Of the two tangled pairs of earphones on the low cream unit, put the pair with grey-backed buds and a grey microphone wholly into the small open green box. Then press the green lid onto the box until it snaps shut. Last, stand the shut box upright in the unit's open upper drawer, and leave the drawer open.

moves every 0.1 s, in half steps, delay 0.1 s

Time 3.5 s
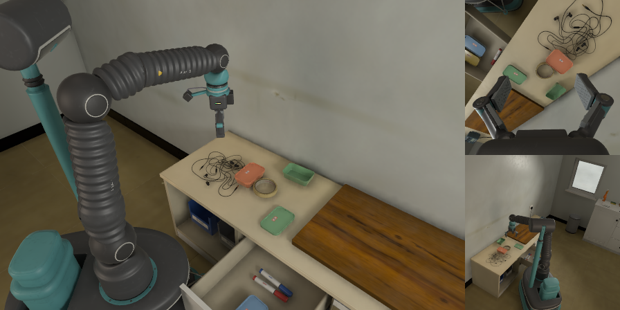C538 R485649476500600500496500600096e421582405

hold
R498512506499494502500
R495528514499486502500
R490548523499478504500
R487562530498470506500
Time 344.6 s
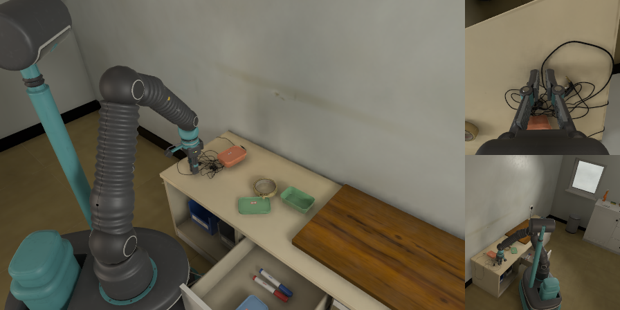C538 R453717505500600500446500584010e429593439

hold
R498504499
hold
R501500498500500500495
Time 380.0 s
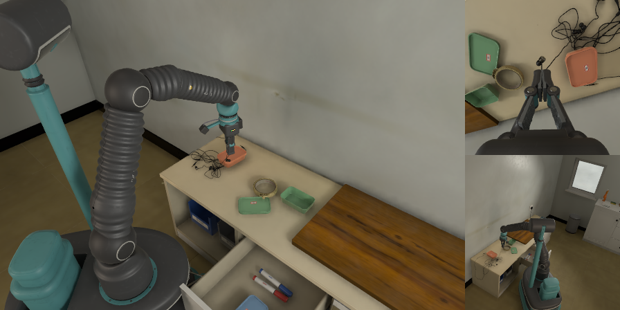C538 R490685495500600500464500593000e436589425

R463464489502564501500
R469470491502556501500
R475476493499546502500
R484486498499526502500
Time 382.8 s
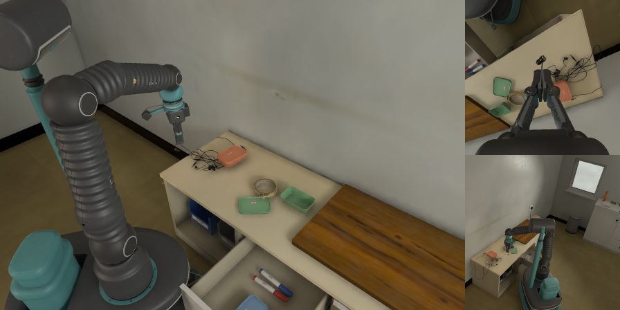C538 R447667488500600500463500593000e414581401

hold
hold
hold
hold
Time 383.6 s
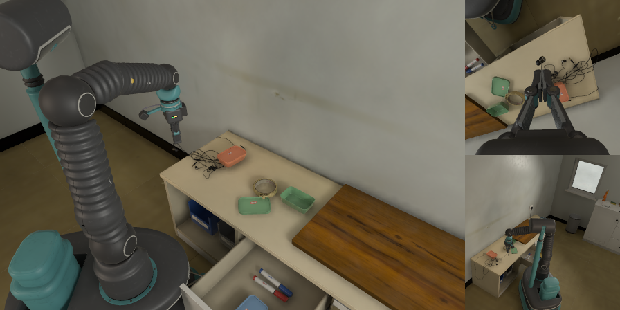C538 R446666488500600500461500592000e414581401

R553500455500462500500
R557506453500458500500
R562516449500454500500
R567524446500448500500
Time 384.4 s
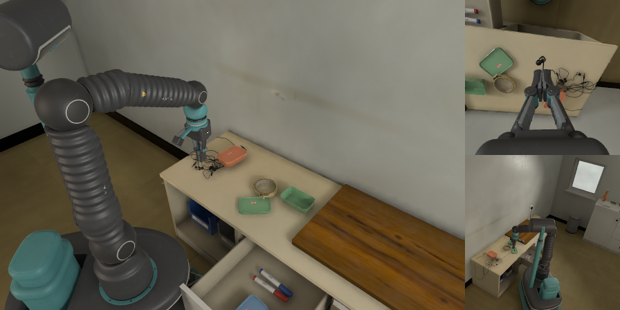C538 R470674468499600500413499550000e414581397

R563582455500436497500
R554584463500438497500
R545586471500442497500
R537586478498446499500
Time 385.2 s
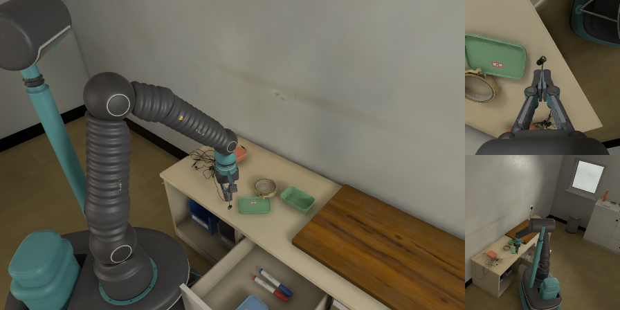C538 R489707455499600500405499469000e433584411

R503536500500480497500
R500512500500494500500
R500500500
R500500500500500500500
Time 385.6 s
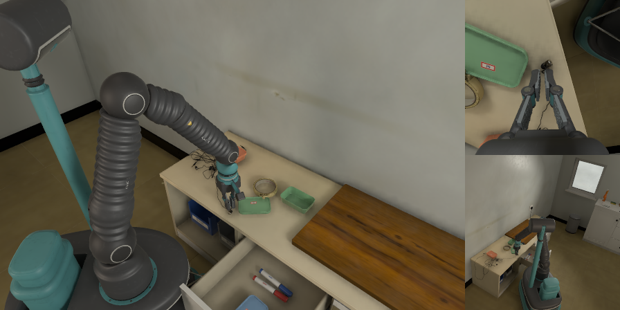C538 R490716455500600500411500454012e439586415

hold
R500496500
R500482500
R500468500
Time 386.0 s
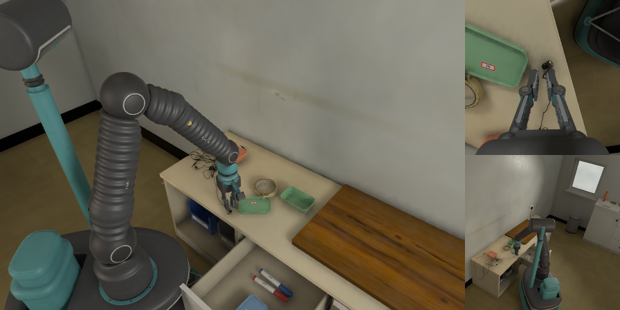C538 R490716455500600500411500454012e438586415

R500462500
R500466500
R500480500
R500492500
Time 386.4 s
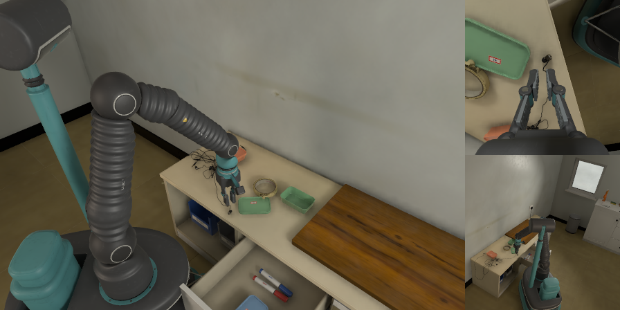C538 R490709455500600500411500454012e434585412

hold
hold
R497496518500528500538
R493490532500556500500
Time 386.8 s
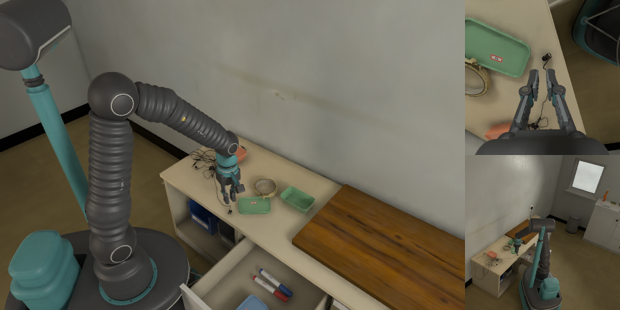C538 R490708455500600500411500454012e434585411

R489488544500572500500
R488488549500580500500
R487488556500590500500
R487488560500598500500
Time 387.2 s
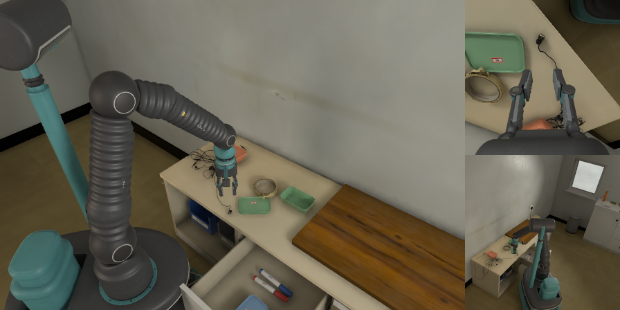C538 R488705463500600499400500500043e433585414

R484494563500602500500
R484496563503604500500
R484498563503604500500
R483502565502606501500
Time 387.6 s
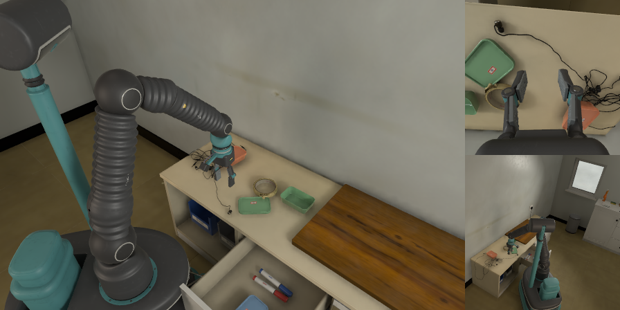C538 R485704476500600500425501566050e434586420

R482508567500606500500
R483510565500606500500
R482512559502600501500
R484512553503592500500
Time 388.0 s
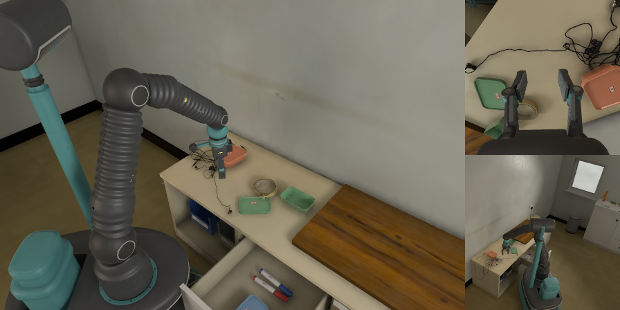C538 R481705490500600499492501600050e436589428

R486512547501582498500
R488514541500574500500
R491512528502554501500
R495504514502526501500
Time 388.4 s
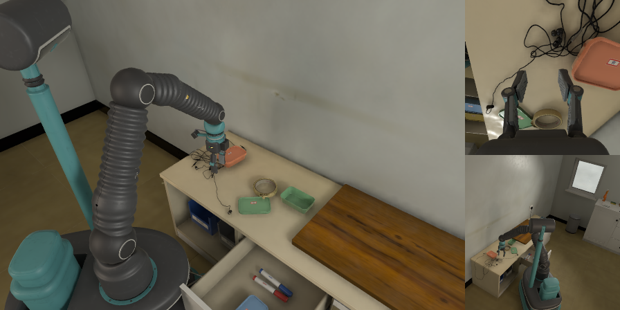C538 R478708501500600499551501586050e437593435

hold
R500500500
hold
R498500503500486500540
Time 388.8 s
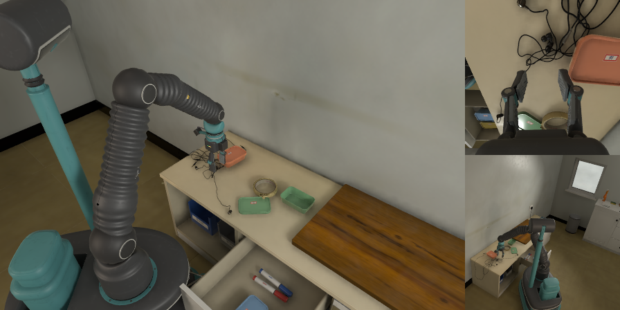C538 R478708502500600500561500580050e437593436

R494498508500462500540
R490498513500438500540
R488498516500422500540
R489504521500412500540
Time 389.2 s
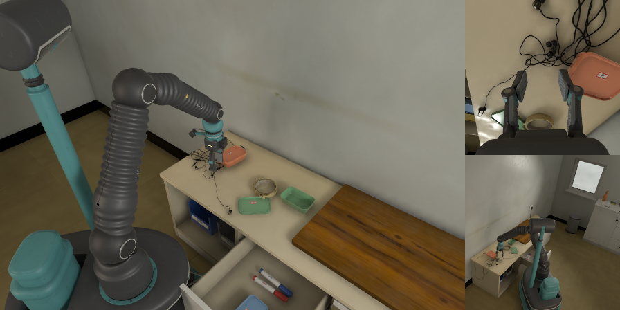C538 R476708504500600500532500595052e437593437

R491510525500404500540
R496514522500402500500
R501516518502406501500
R505516514502414501500
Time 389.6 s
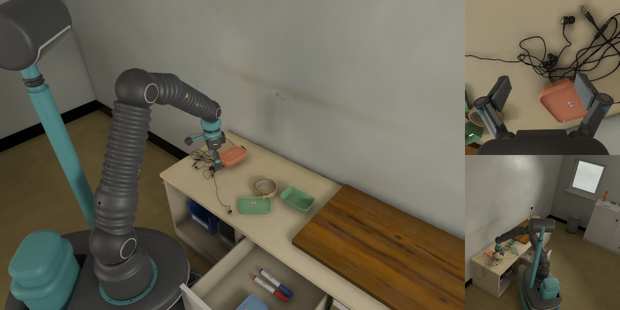C538 R475710509500600499465500594096e437595440

R504516511500426500500
R504512505500448500500
R502506504500476500500
R502500501
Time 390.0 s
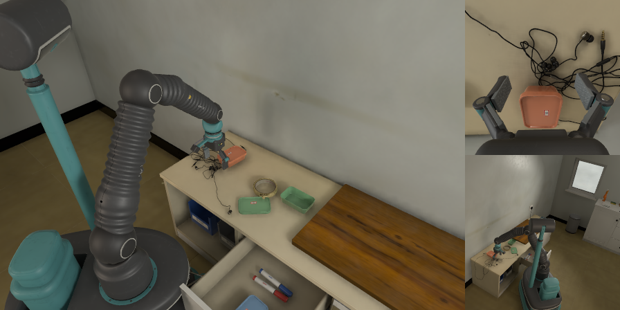C538 R476713511500600500427500568096e439597443

hold
hold
R497496498501476498464
R492492494500450500500
R489488491500434500500
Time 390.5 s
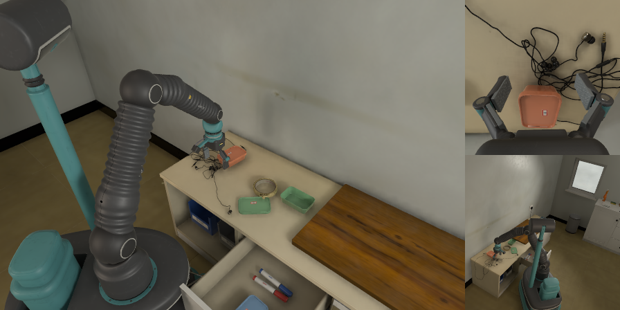C538 R475713511500600500422500563096e438597443

R487490490500426500500
R485490491500416500500
R482490494500406500500
R478492493500400500500
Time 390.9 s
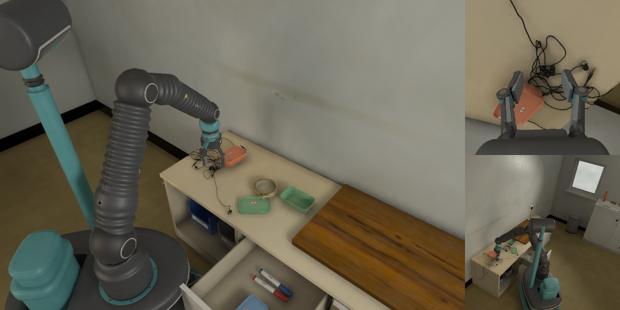C538 R473711509500600500401500514060e436595441

R475496493500398500500
R475500496500398500500
R477504500499402502500
R480508500499410502500
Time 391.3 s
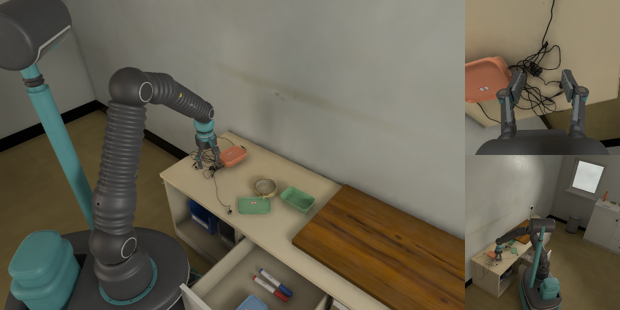C538 R468710508500600500417501444060e434594439

R483508502500420500500
R486508502500430500500
R489506504500440500500
R493504502500464500500
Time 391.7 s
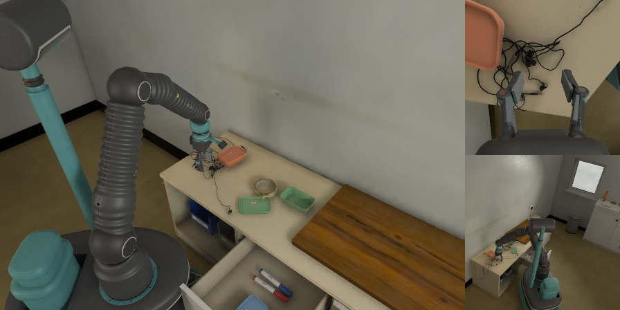C538 R464712508500600500463500407060e433594440

hold
R500500500500498500500
hold
hold
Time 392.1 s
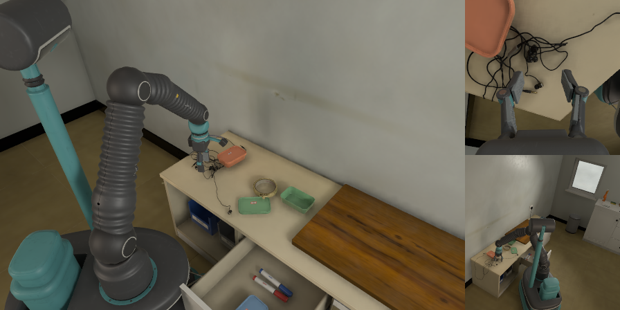C538 R463712509500600500479500402060e432594440

R504496498502522501460
R508492496502546501460
R512488494500562500460
R515488494498570499500
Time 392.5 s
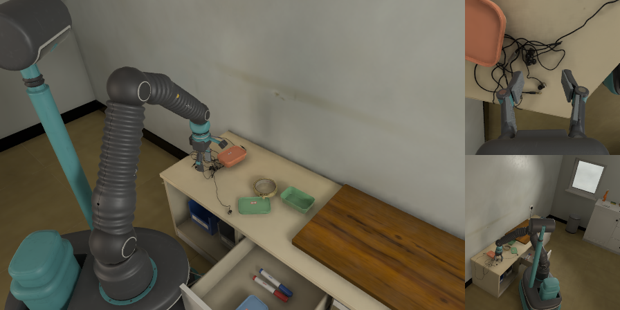C538 R464711508500600500458500409060e433594440

R518490493500578500460
R519492492500586500473
R520494490500590500500
R522496491500590500500
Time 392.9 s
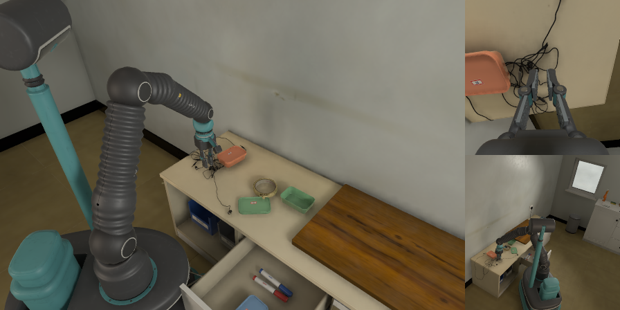C538 R468709507500600500415500447014e433593438

R522500491500584500500
R519502492500576500500
R515504494500566500500
R512504497500554500500
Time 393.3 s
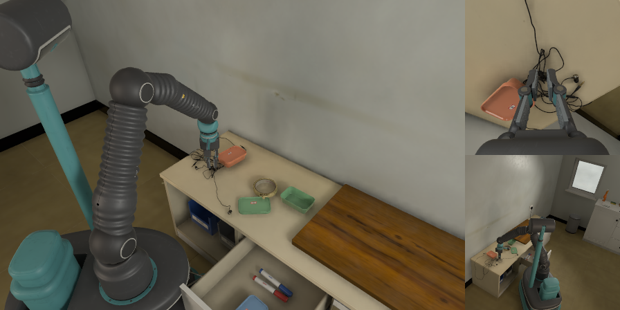C538 R472709505500600500400500504014e435593437

R507504498500532500500
hold
R501500498
hold
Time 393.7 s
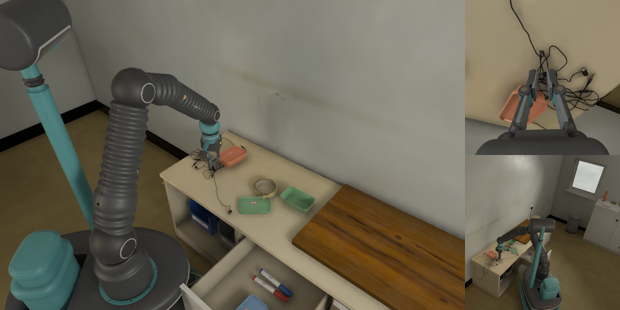C538 R474710505500600500403500523014e436593438

R500498500
hold
hold
R500498500
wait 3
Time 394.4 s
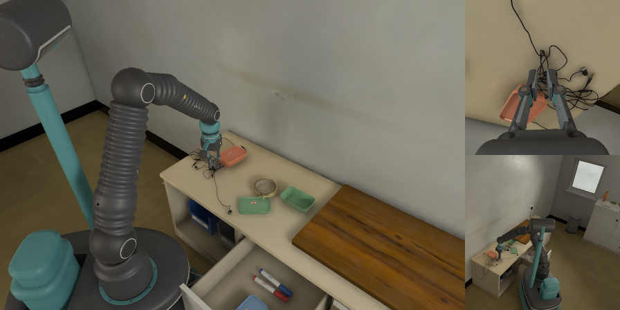C538 R474710505500600500403500523014e436593437

R498510499500498500497
R498518496500494500500
R498522493500494500500
R499520494500494500500
hold
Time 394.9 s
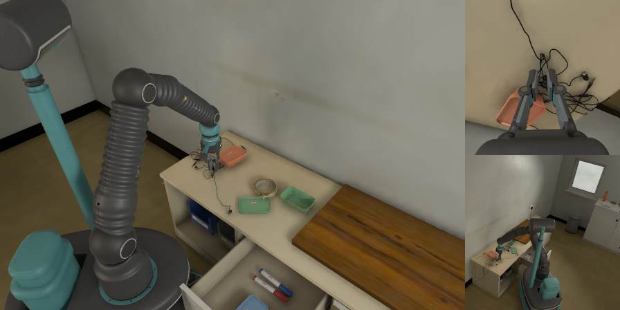C538 R473713504500600500402500520011e437594438

R500504500
hold
R500500500500500500489
hold
